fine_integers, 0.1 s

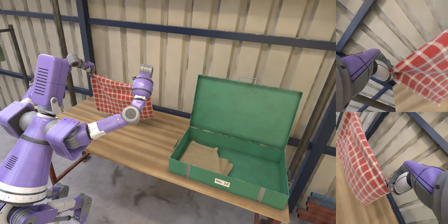R 657 -312 392, 31 -2 -95, 76 61 23, 0, tips 16 45 122, 21 54 124, 4 54 124, -12 51 122. L 660 165 392, 33 17 -93, -94 8 -32, 0, tips 15 -40 125, 21 -54 126, 5 -52 126, -13 -46 122. Base. Camera -525 -976 947, 81 34 -48, 41 -91 4
65687,-31152,39200,12550,25485,1719,0,1552,4483,12161,2085,5373,12421,425,5438,12434,-1246,5100,12184,65988,16549,39181,-19060,20135,-1436,0,1540,-4049,12453,2078,-5365,12599,459,-5242,12551,-1256,-4646,12184,0,0,0

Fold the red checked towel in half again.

67028,-31334,38766,13809,24636,2139,14,1667,5099,11920,2037,4892,12253,441,5241,12339,-1245,5159,12176,67321,16479,38848,-19062,20055,-1802,34,1619,-5639,11856,2003,-4305,12180,432,-4724,12300,-1256,-4640,12185,-3,6,0
